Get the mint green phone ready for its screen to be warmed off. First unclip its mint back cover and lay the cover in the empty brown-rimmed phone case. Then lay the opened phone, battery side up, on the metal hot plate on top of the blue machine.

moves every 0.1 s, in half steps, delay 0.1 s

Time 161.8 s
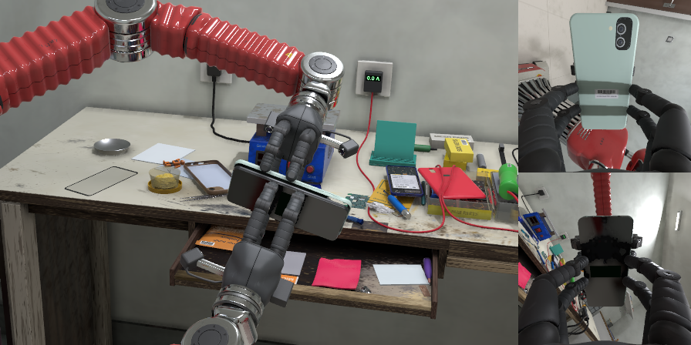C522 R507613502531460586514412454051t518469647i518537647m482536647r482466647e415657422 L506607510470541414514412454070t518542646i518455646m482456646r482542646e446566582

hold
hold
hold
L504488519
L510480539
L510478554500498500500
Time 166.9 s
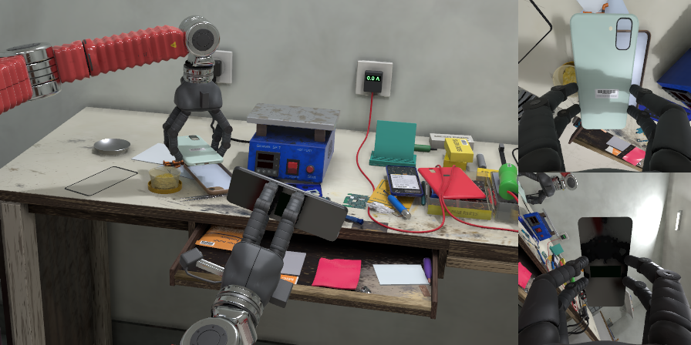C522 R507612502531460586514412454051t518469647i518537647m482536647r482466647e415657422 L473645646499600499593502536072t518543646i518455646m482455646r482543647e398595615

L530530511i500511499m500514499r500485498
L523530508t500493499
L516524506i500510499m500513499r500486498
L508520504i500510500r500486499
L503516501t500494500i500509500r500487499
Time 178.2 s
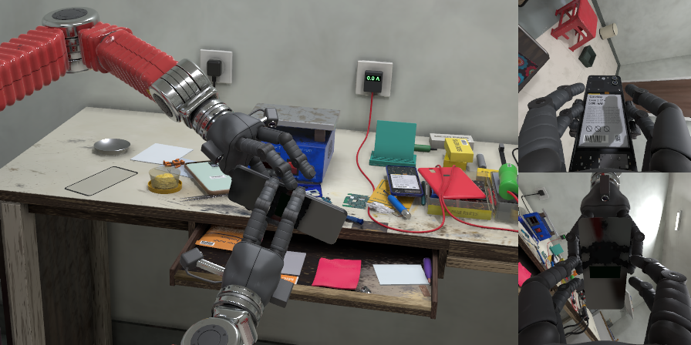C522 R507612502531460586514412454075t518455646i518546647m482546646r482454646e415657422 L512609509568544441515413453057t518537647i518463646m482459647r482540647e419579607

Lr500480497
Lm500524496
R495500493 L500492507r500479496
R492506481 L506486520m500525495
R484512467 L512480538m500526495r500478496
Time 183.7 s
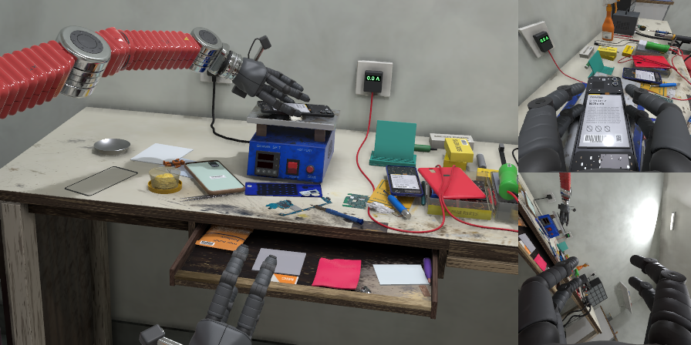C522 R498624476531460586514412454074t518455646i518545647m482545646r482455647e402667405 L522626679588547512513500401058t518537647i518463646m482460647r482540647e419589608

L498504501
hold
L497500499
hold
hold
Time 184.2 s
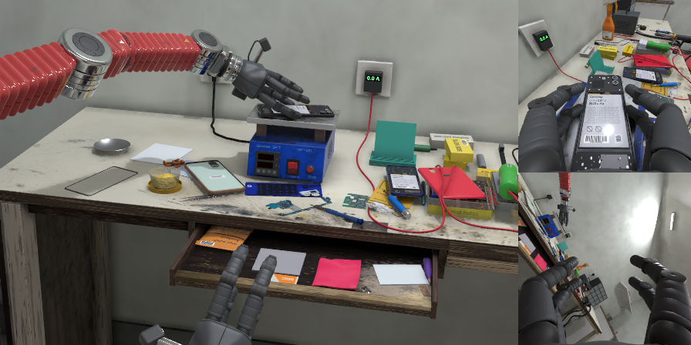C522 R498624476531460586514412454074t518455646i518545647m482545646r482455647e402667405 L522627679588547512513500401058t518537647i518463646m482460647r482540647e420590608

Lt500503500i500497500m500538489r500461489
Lt500506500i500493500m500535490r500464490
Lt500509500i500490500m500531492r500468492
Lt500508500i500491500m500529493r500470493
Lm500528494r500471494
Lm500527494r500473494
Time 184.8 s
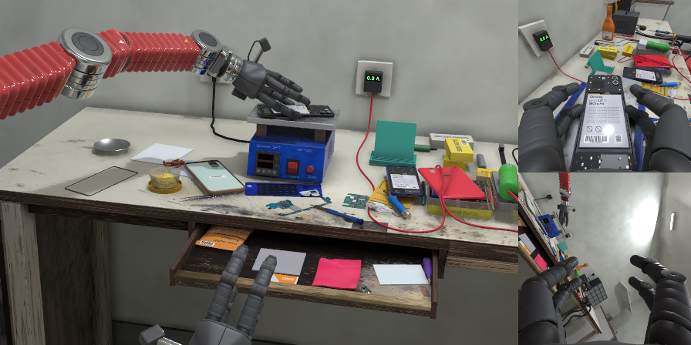C522 R498624476531460586514412454074t518455646i518545647m482545646r482455647e402667405 L522627679588546512513500401074t518545647i518455646m482460647r482540647e420590608

Lm500526495r500474495
Lm500524495r500475495
Lm500523496r500477495
Lm500522496r500478496
L498500501m500520496r500479496
Lm500519497r500480497
Lm500518497r500481497
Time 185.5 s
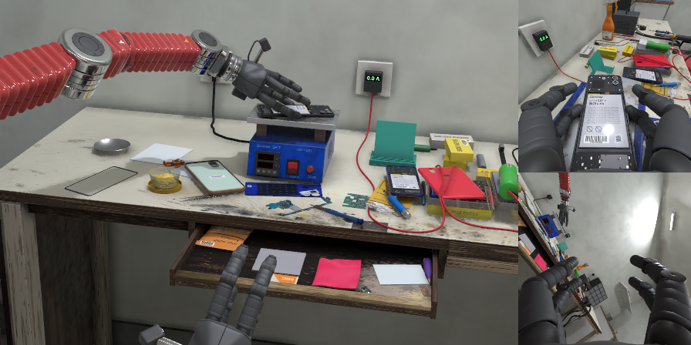C522 R498624476531460586514412454074t518455646i518545647m482545646r482455647e402667405 L522627679588547512513500401079t518547647i518452646m482460646r482541647e420590608

Lm500516498r500483497
Lm500515498r500484497
Lm500513498r500485498
Lm500512499r500486498
Lm500511499r500487499
Lm500509499r500488499
Lm500508499r500490499
Lm500507500r500491499
Lm500505500r500492499
Lm500504500r500493500
Lm500503500r500494500
Lm500502500r500495500
Lm500501500r500496500
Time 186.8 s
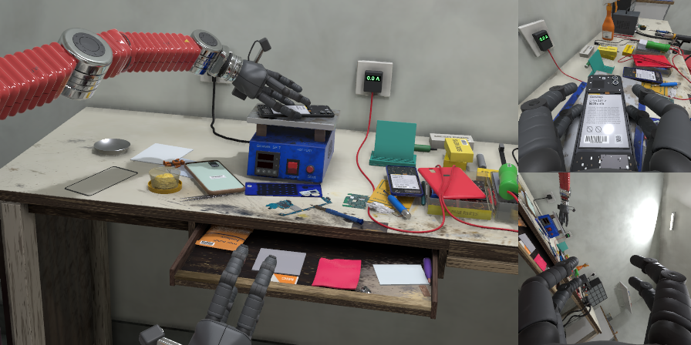C522 R498624476531460586514412454074t518455646i518545647m482545646r482455647e402667405 L522627679588547512513500401079t518547647i518452646m482459646r482542646e420590608

Lm500499500r500498500
Lm500498500r500499500
Lm500497500r500500501
Lm500497501r500501500
Lm500496501r500502500
Lm500496501r500504500
Lm500495500r500504500
Lm500494500r500504500
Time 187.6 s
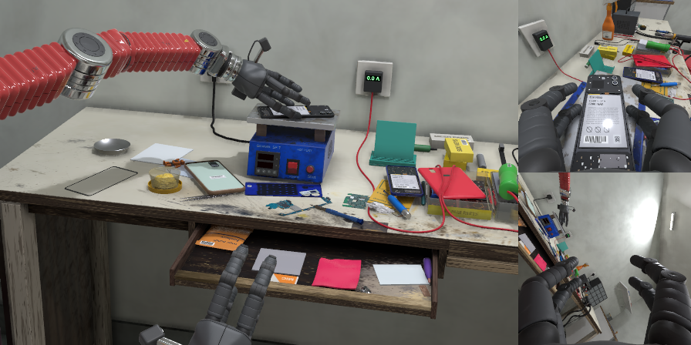C522 R498624476531460586514412454074t518455646i518545647m482545646r482455647e402667405 L522627679588547512513500401079t518547647i518452646m482456647r482544647e420590608

Lr500503500
Lm500493500r500503500
Lr500503500
Lm500493500r500503500
Lr500503500
L497498499m500494499
L497488499m500494499r500501500
L497474499
L495464496m500502500
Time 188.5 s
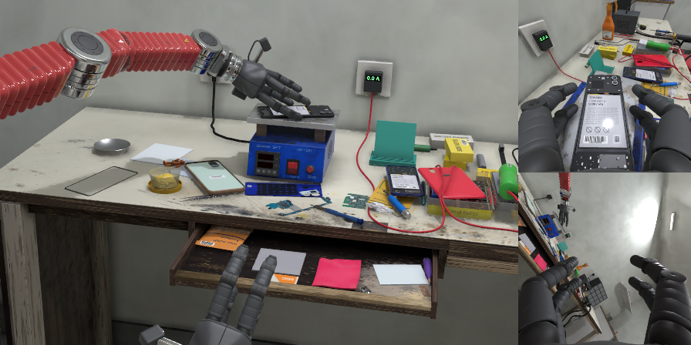C522 R498624476531460586514412454074t518455646i518545647m482545646r482455647e402667405 L522626679588547512513500401079t518547647i518452646m482449646r482549647e419589608

L490464492m500504500r500499500
L487468492
L488470489
L488474486
L488476486
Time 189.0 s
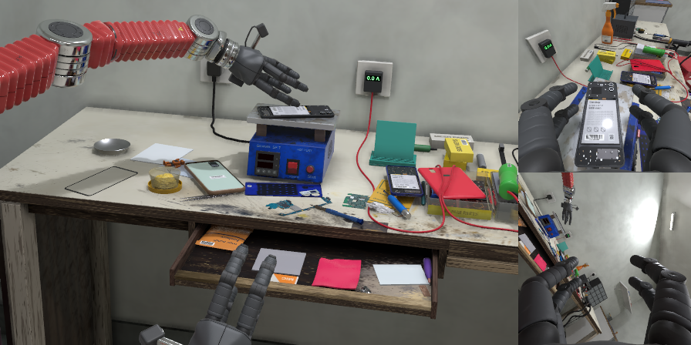C522 R498624476531460586514412454074t518455646i518545647m482545646r482455647e402667405 L520618677588547512513500401079t518547647i518452646m482452646r482548647e411586611

L487474485
L487472485e472548509
L484470484
L481470486
L479464483
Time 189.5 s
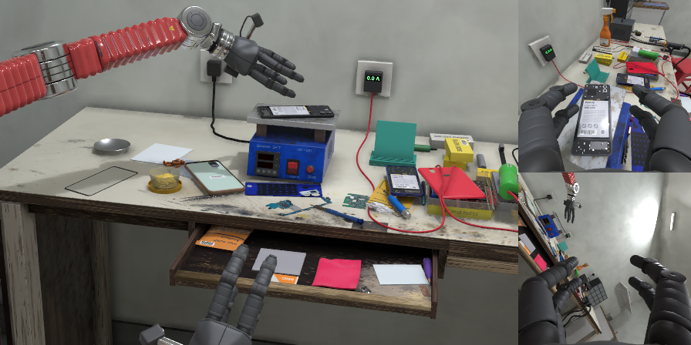C522 R498624476531460586514412454074t518455646i518545647m482545646r482455647e402667405 L517612673588547512513500401079t518547647i518452646m482452646r482548647e403596614

L473456475
L473456475
L484472487
L495490496
hold
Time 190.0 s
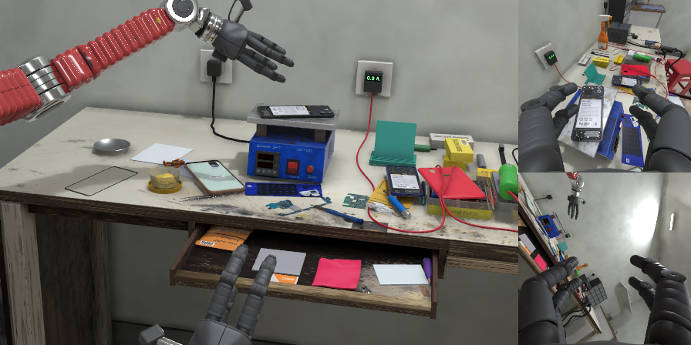C522 R498624476531460586514412454074t518455646i518545647m482545646r482455647e402667406 L512603668588547512513500401079t518547647i518452646m482452646r482548647e399604614

hold
hold
hold
hold
hold
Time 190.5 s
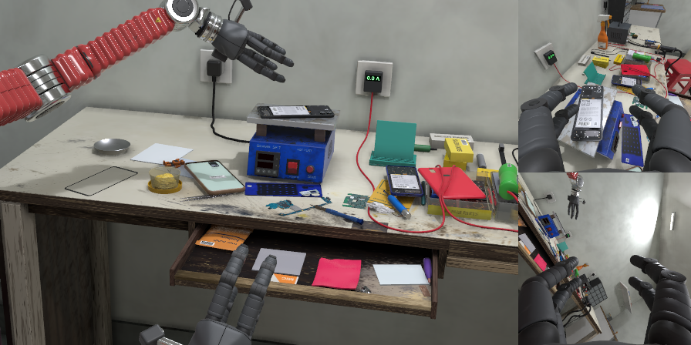C522 R498624476531460586514412454074t518455646i518545647m482545646r482455647e402667405 L512603668588547512513500401079t518547647i518452646m482452646r482548647e399604614

hold
hold
hold
hold
hold
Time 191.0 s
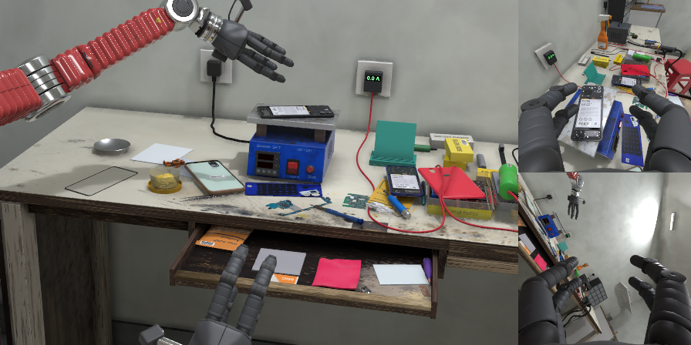C522 R498624476531460586514412454074t518455646i518545647m482545646r482455647e402667405 L512603668588547512513500401079t518547647i518452646m482452646r482548647e399604614

done
